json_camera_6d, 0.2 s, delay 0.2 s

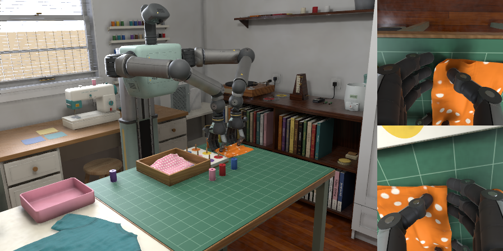R 157 121 1801, 4 96 26, -61 -19 77, 19, tips 0 -20 145, 23 18 146, 0 17 146, -23 17 147. L 261 94 1883, 4 96 26, 62 18 -76, 22, tips 0 19 145, 23 -18 146, 0 -21 147, -23 -18 146. Base. Camera 624, -4 -96 -27
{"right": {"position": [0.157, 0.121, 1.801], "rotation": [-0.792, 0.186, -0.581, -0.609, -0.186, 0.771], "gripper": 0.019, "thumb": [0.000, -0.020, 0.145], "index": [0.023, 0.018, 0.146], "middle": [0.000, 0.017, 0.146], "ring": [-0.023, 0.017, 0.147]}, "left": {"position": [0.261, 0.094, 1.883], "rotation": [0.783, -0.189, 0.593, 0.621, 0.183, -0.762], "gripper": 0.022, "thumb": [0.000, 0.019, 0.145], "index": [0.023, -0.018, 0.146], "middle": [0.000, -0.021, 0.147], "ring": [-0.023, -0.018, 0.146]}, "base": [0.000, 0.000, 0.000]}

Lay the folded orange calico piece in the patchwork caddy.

{"right": {"position": [0.159, 0.123, 1.799], "rotation": [-0.792, 0.185, -0.582, -0.610, -0.191, 0.769], "gripper": 0.005, "thumb": [0.000, -0.012, 0.145], "index": [0.023, 0.012, 0.146], "middle": [0.000, 0.009, 0.147], "ring": [-0.023, 0.009, 0.147]}, "left": {"position": [0.265, 0.097, 1.879], "rotation": [0.783, -0.188, 0.593, 0.621, 0.179, -0.763], "gripper": 0.006, "thumb": [0.000, 0.011, 0.145], "index": [0.023, -0.012, 0.146], "middle": [0.000, -0.012, 0.146], "ring": [-0.023, -0.010, 0.146]}, "base": [0.000, 0.000, 0.000]}
